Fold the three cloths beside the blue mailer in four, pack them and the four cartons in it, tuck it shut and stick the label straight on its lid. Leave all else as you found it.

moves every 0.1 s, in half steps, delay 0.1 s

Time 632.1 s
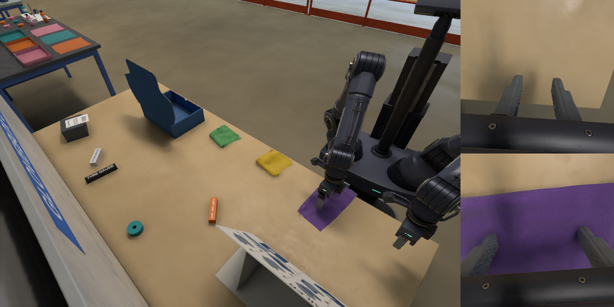C545 R583717397500600500571500570100e608605449 L618693340500600500571500570036e682609378

R502492506500500500497
R500480506500500500493
R499462503499500503500
R498452501494500506485
R494450496483500514500
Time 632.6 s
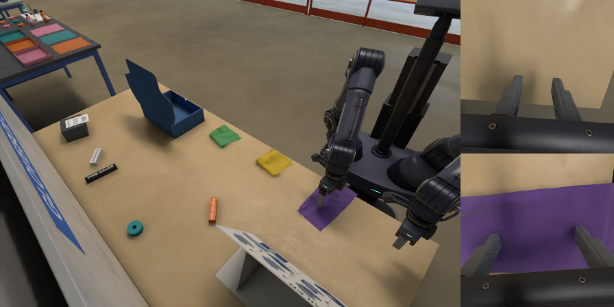C545 R583710397497600498571503570085e609603455 L618693340500600500571500570036e682609378

R489456491478500522492
R484464484475500527500
R481470481475500527493
R479474480475500525500
R476478478475500525496
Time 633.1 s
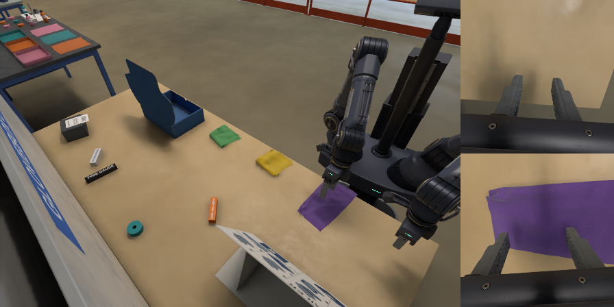C545 R579701393477595478567532567070e615600465 L618693340500600500571500570036e682609378

R473480475475500527500
R467480471473500528496
R459482465473500526500
R454484462475500525497
R456486462478500524500
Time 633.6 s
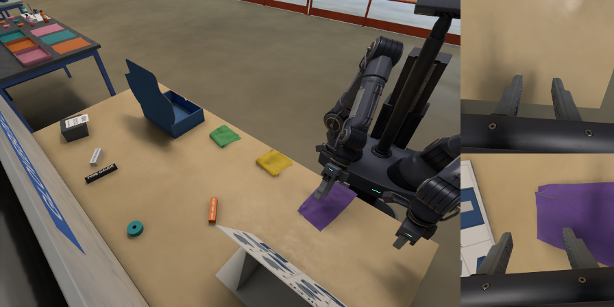C545 R569696385456579456556562555059e626601464 L618693340500600500571500570036e682609378

R459490465480500521500
R469494475484500516500
R481496487490500509500
R490496495
hold
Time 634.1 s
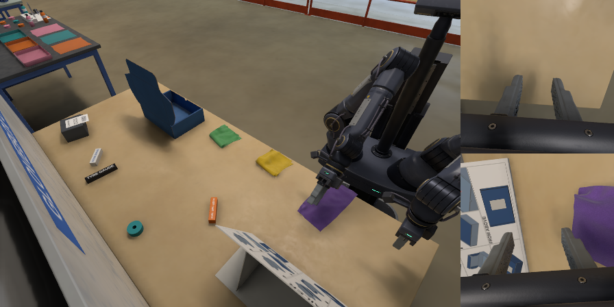C545 R561694377445565447546576546059e635607452 L618693340500600500571500570036e682609378

R501500502
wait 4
R499500503
hold
hold
hold
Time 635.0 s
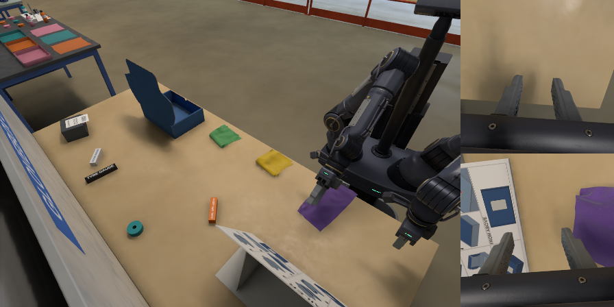C545 R560695377445565447546576546059e635607452 L618693340500600500571500570036e682609378

B497501500
B490503500
B479506500
B467510500
B457513500
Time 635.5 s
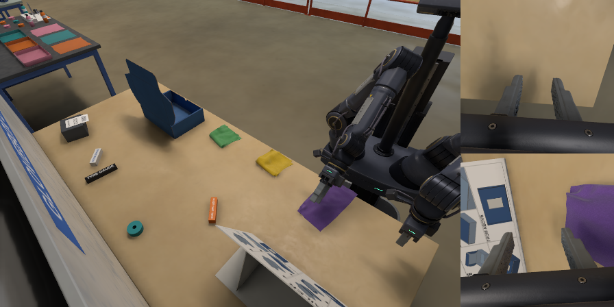C545 R568695382446565447546576546059e643607457 L625693345500600500571500570036e690609383

B450515500
B443517500
B440518501
B437519501
R501498502 B438519500
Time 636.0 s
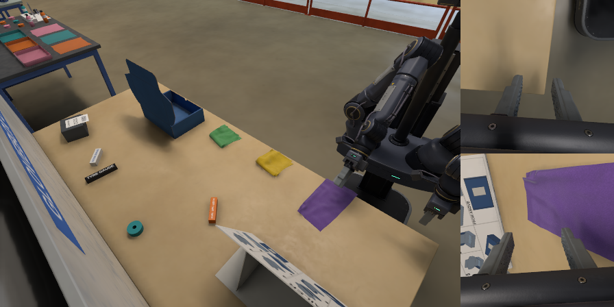C545 R595695400446565447546576546059e669607475 L653693363500600500571500571036e717609401

B440518500
B446516500
B453514500
B461511500
B471508501
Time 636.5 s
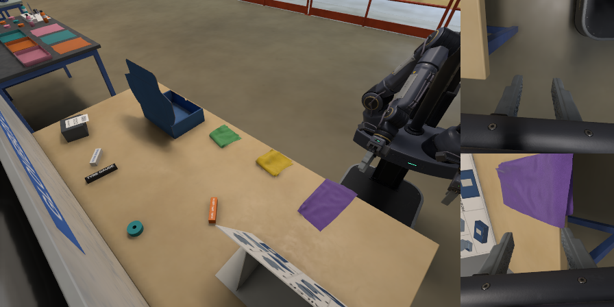C545 R618695415445565447546576546059e690607488 L675693378499600500571500570036e737609415

B482506500
hold
hold
hold
hold
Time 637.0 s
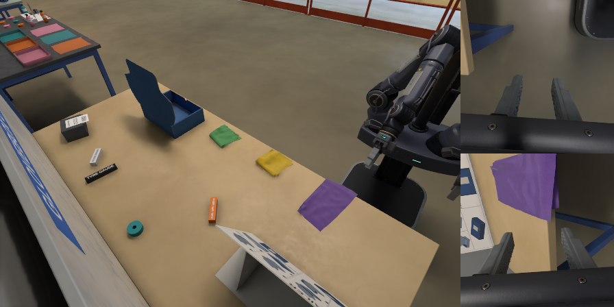C545 R623695418446565447546576546059e697607493 L681693381500600500571500570036e745609420

hold
hold
hold
R499502503499500503500
R497506505495500504500
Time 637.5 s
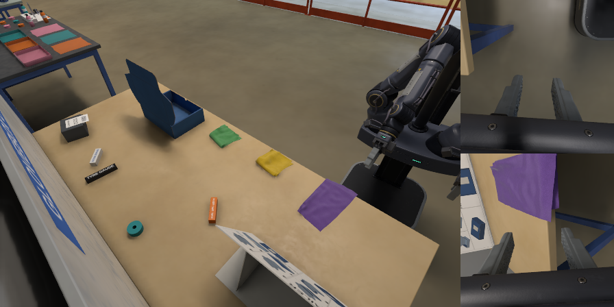C545 R623695418445565447546576546059e697607493 L681693381500600500571500570036e745609420

R496514506492500507500
R492520507489500512500
R488526508484500516500
R486530509481500519500
R484532509479500519500
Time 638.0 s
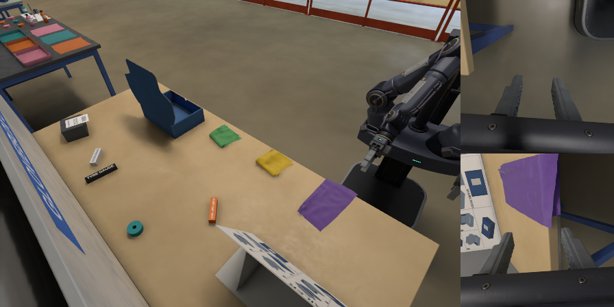C545 R621700420439552440537585537059e706615484 L681693381500600500571500570036e745609420

R485532511479500519497
R485532511479500519500e544612422
R486528509479500519500e538618431
R488528508480500521500e527620441
R486530509480500521500
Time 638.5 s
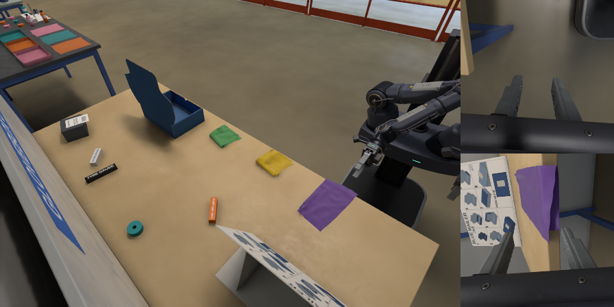C545 R617709422432528433520596520057e718642463 L681693381500600500571500570036e745609420

R485532505480500521500
R482530502477500520500e491606461
R481526500479500519500e474582466
R478524497480500521500e462568466
R475516489483500518500e452546469
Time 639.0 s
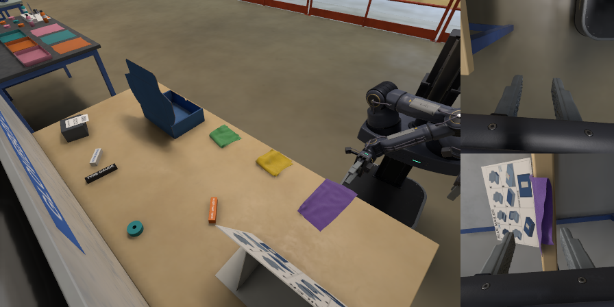C545 R611718422429498430498600498056e716674450 L681693381499600500571500570036e745609420

R471510482486500515500e442524471
R469504475489500510500e443506474
R467500469490500508500e451508480
R475498475494500506500e464504487
R484500484e470498491
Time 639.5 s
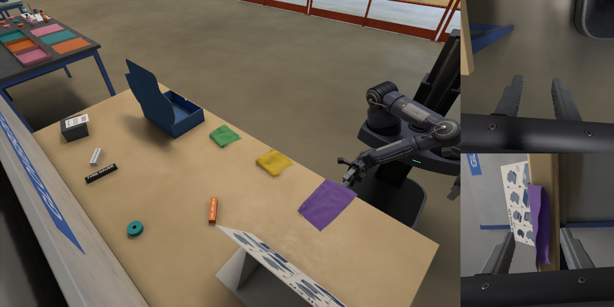C545 R603720415429483431488599488056e703678444 L681693381500600500571500570036e745609420

R494498494
hold
hold
R499498503498500501500
hold
hold
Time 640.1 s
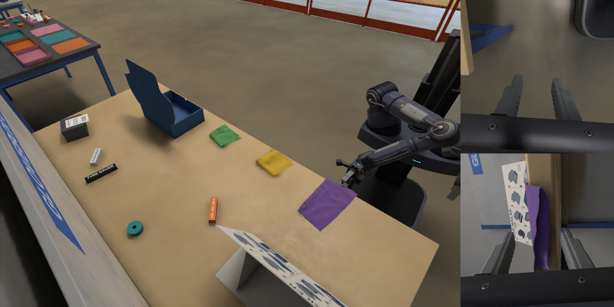C545 R602719414430483431488598488056e701677443 L681693381500600500571500570036e745609420

R501494502500500500488
R503492501500500500478
R503492503
R502494506500500500468
R502494506503500497500
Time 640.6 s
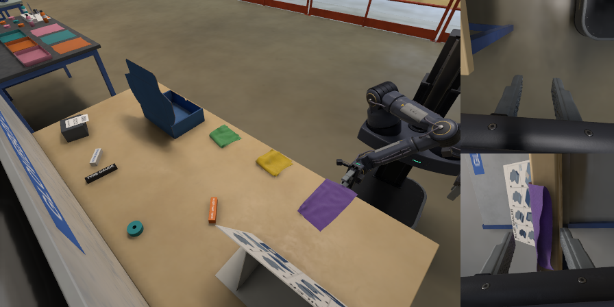C545 R603718414430483431488598488056e701676444 L681693381500600500571500570036e745609420

R504494505504500494460
R503496503508500491500
R500496500510500491460
R495496497510500491500
R492498496510500491480
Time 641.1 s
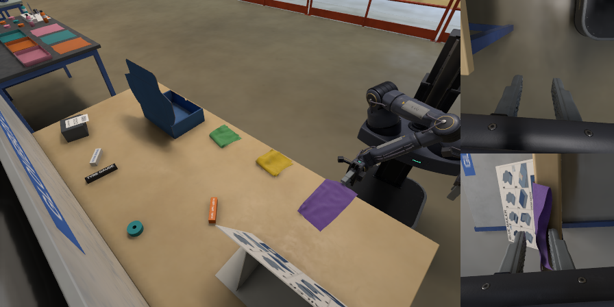C545 R603717414429491430493600494021e702670444 L681693381500600500571500570036e745609420

R492498496508500491500
R495498497506500494500
R497498499
R497498499
hold
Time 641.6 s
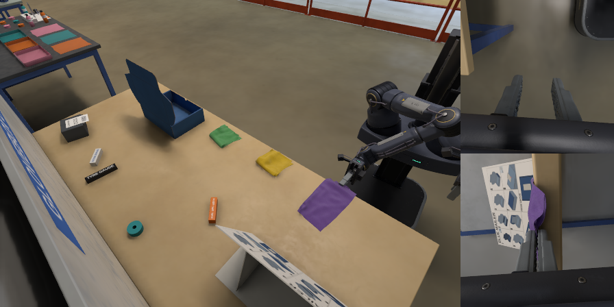C545 R602717413428500430500600500003e700664445 L681693381500600500571500570036e745609420

hold
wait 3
R501496502499500498500
R501492502501500497500e503494503
R501488502503500497500
R499484504503500497500
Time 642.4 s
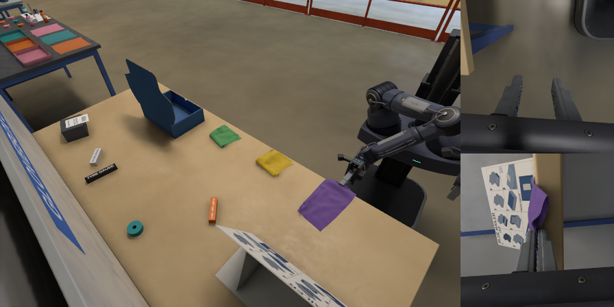C545 R601716413429501430501600501003e701662446 L681693381500600500571500570036e745609420

R499478504504500494500
R501474502506500494500
R501468502506500494500
R501464502508500491500e501446523
R501460504510500491500e501438529
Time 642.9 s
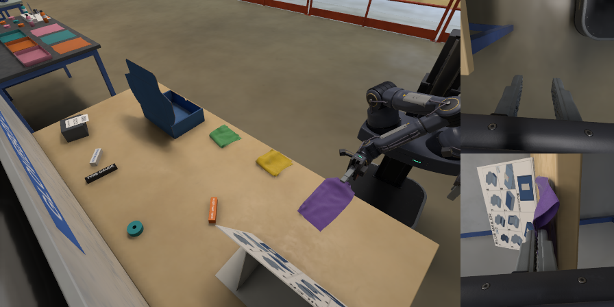C545 R601710413429507430505600505003e701653449 L681693381500600500571500570036e745609420

R501460504510500491500e500436534
R499460504508500491500
R501458504508500491500
R501458504506500494500
R503458503506500494500
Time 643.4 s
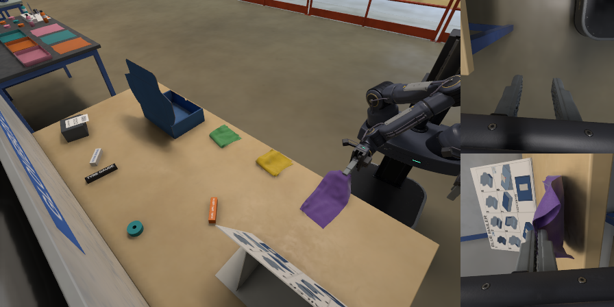C545 R602700413430519431514598513003e701636458 L681693381500600500571500570036e745609420

R501458504508500491500
R501458504508500491500e493448549
R502458506508500491500
R504460505508500493500
R504460505506500494500
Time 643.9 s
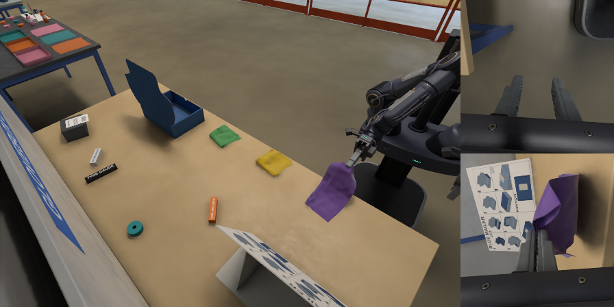C545 R602688414432529433521596520003e699620472 L681693381500600500571500570036e745609420

R504460505506500494500
R506456506508500491500
R508454510508500491500
R510454511508500493500
R511456513508500493500
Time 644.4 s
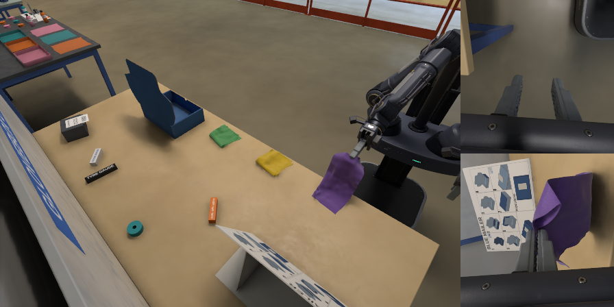C545 R604676416435540435529592528003e695607492 L681693381500600500571500570036e745609420

R513458515506500492500
R514466517506500492500
R516472518506500494500
R519482519506500494500
R521488520506500494500
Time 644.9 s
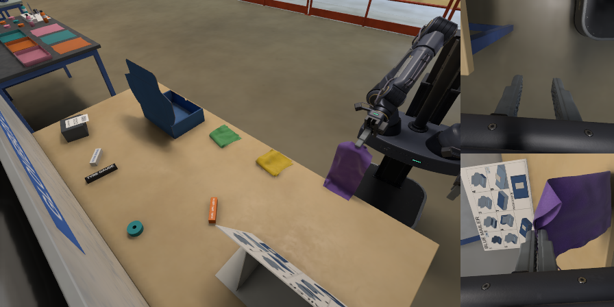C545 R607667419438548438534588533003e693602504 L681693381500600500571500570036e745609420

R519492521505500496500
R519496519503500497500
R516498516503500497500
R510498511
R507498508
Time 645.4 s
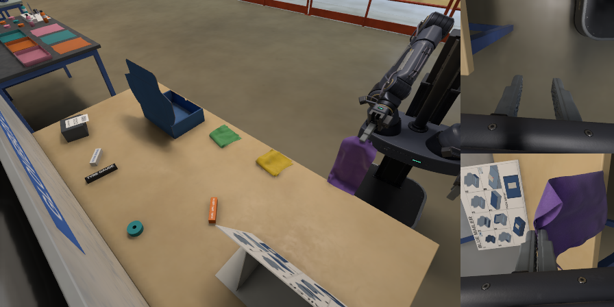C545 R612666424440553440538585537003e694601513 L681693381500600500571500570036e745609420

R504498505
hold
hold
hold
hold
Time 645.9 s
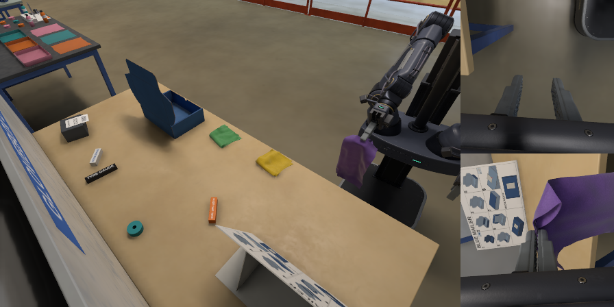C545 R613666425440553440538585537003e694601514 L681693381500600500571500570036e745609420

hold
hold
hold
hold
hold
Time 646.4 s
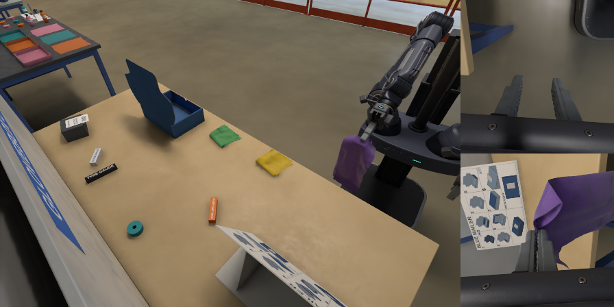C545 R613666425440553440538585537003e694601514 L681693381500600500571500570036e745609420

hold
hold
hold
hold
hold
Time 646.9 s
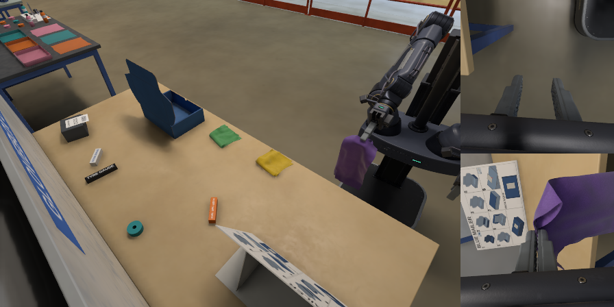C545 R613666425440553440538585537003e694601514 L681693381500600500571500570036e745609420

hold
hold
hold
hold
hold
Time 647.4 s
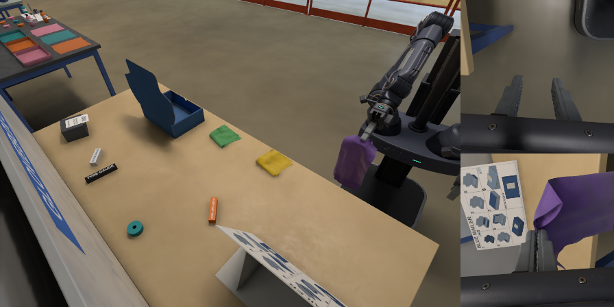C545 R613666425440553440538585537003e694601514 L681693381500600500571500570036e745609420

hold
hold
R500500500
R498500501
R495500497
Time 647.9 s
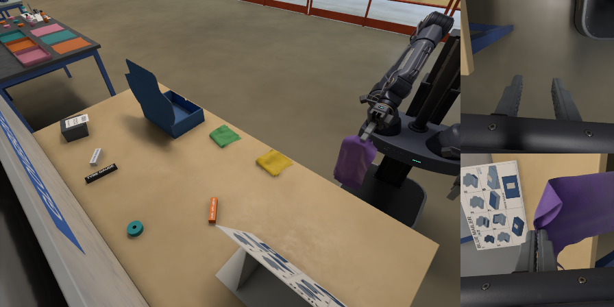C545 R613666424440553440538585537003e694601513 L681693381500600500571500570036e745609420

R494502494
R491504492
R489504491
R487506487
R484508484
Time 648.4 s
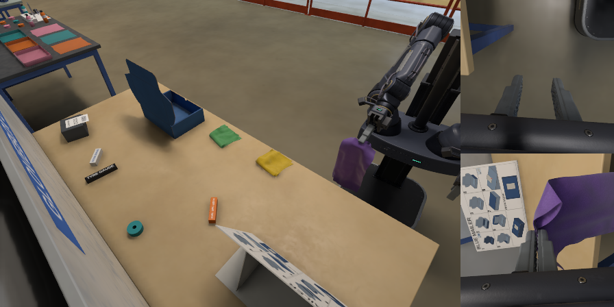C545 R610667422440553440538585537003e692601510 L681693381500600500571500570036e745609420

R481506481
R479506480500502500500
R479506480
R478504478
R476502478
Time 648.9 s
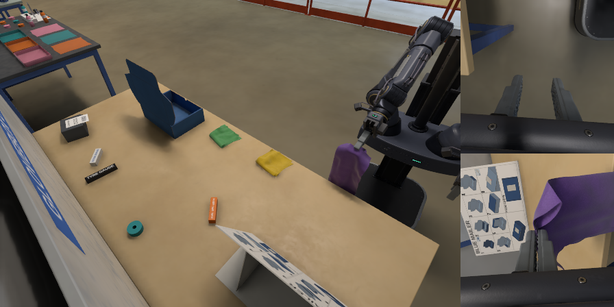C545 R605669416439553441538585537003e688602502 L681693381500600500571500570036e745609420

R474502477
R475500476
R475500476
R476500478
R476502478
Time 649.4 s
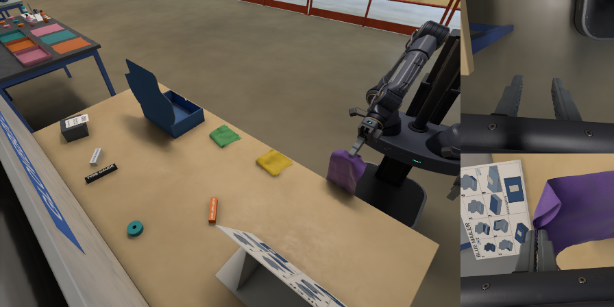C545 R598670410439553441538585537003e681603496 L681693381500600500571500570036e745609420

R476502478
R478502478
R479504480
R477508480
R479512482498500501500
